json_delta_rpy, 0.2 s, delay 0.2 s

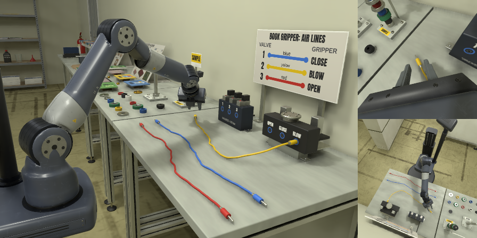R 673 290 63, 43 55 -72, 78 -62 -1, 36. Base. Camera 69 -842 411, 40 86 -30, 91 -42 0

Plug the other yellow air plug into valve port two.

{"arm": {"position": {"x": 7.1, "y": 8.3, "z": -14.9}}}
